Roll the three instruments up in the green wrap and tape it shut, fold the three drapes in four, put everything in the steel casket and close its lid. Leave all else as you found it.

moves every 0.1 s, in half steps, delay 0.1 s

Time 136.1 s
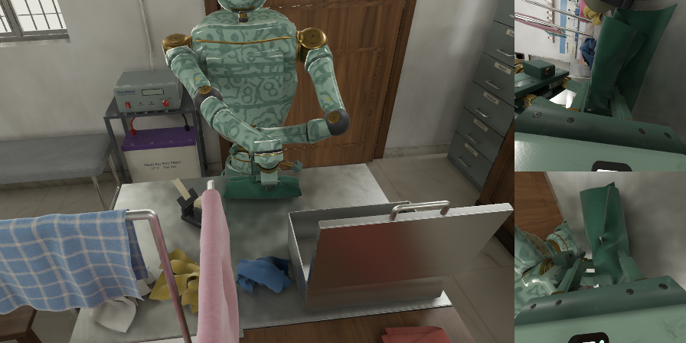C536 R501682481501585553504553415062e456622507 L493684477504526403499597526036e560649517

R501508508
R501508508
R499508508500500498497
R501508508
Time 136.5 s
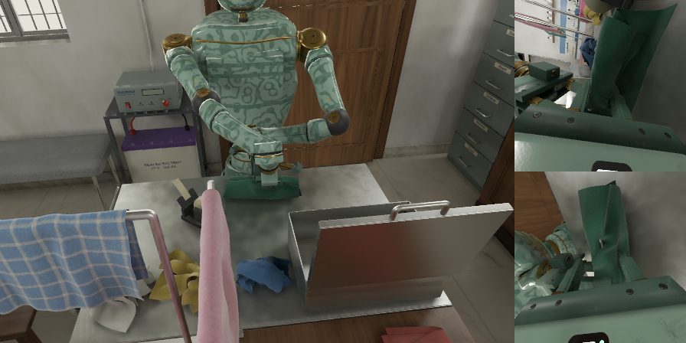C536 R501684482501585553504553415062e455624507 L493684477504526403499597526035e560649517

R501508506
R501508506
R501508508
R501506506 L500498502500500498500
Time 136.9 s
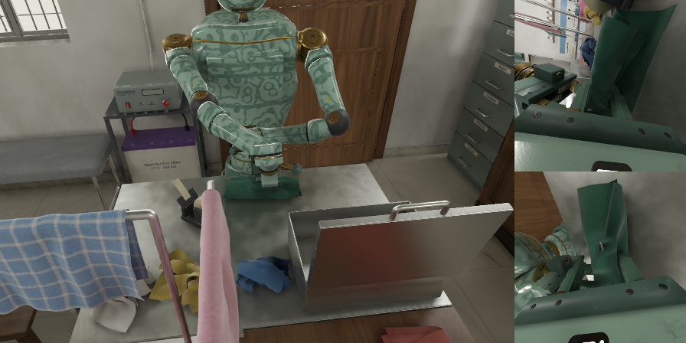C536 R502686483502585553504553415059e453625506 L494684477504526403499597526036e560649517

hold
hold
hold
hold
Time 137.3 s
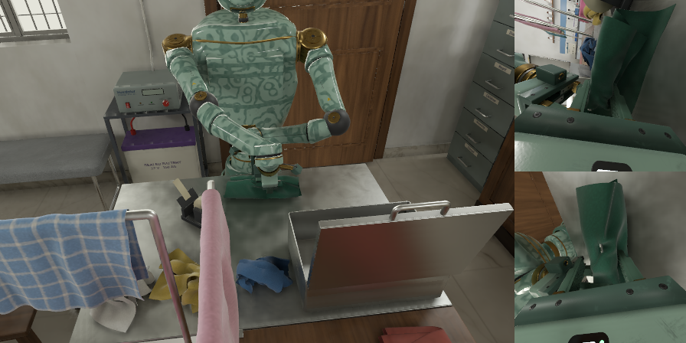C536 R502687484502585553504553415059e452626506 L494684477504526403499597526036e560649517

L498498500
R498498502500500500493
hold
hold
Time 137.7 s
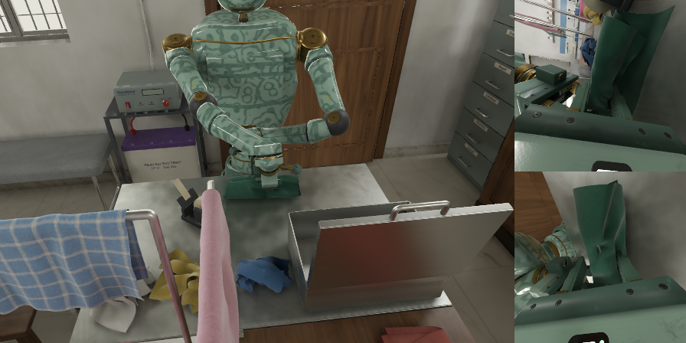C536 R501687484502585553504553415052e452626506 L493684477504525403500597525036e560649517

hold
R500500500500500500493
hold
R500498502
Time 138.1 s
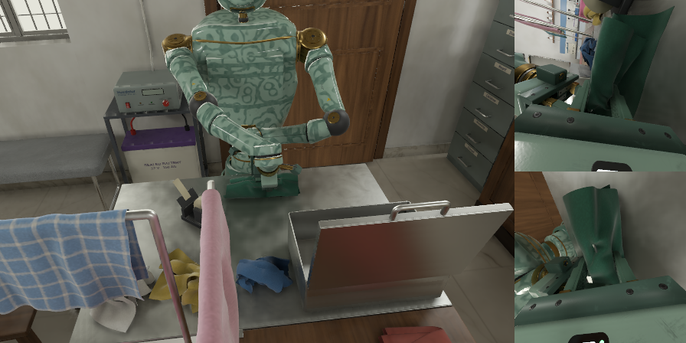C536 R501687484502585553504553415045e452626506 L493684477504525403499597525036e560649517

hold
R500498502500500500492
hold
hold
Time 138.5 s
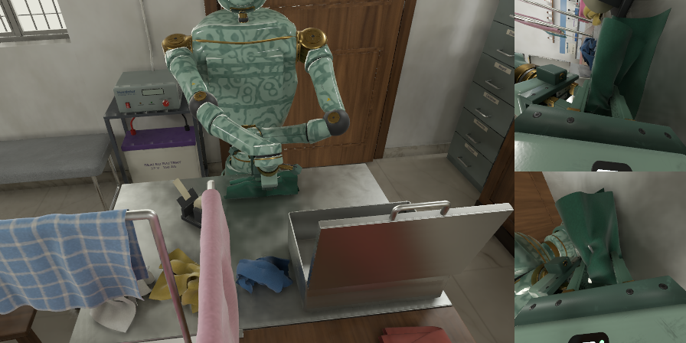C536 R501687484501585553504553415039e452626506 L493684477504526403499597526036e560649517

hold
R500498502500500500490
R500498502500500500490
R500500502500500500490
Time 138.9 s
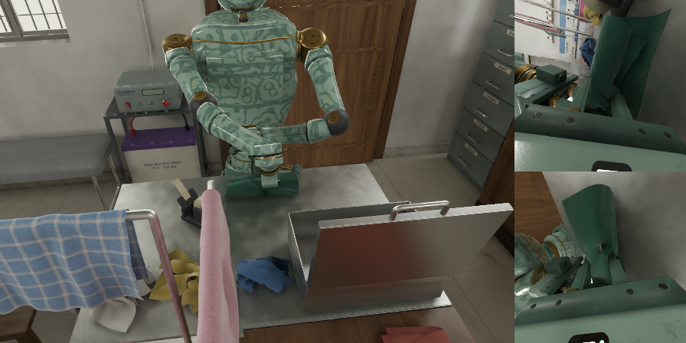C536 R502687484501585553504553415029e452626506 L493684477504526403499597526036e560649517

R500500502500500500490
R500498502500502502490
R500498502500502502490
R500498502500500500490
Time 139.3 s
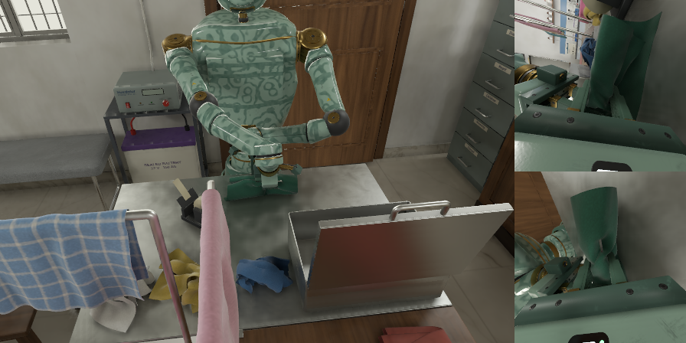C536 R502687484501585553504552415027e452626506 L493684477503526403499597526035e560649517

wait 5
L500498502
hold
hold
hold
hold
L500498500
L500498500500500500507
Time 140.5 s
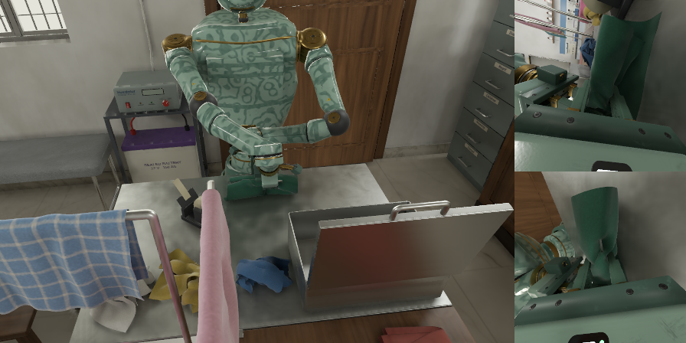C536 R502687484501585552504552415027e452626506 L493684477503526403499597526035e560649517

hold
L500500500500500500512
hold
R498498502500502500490
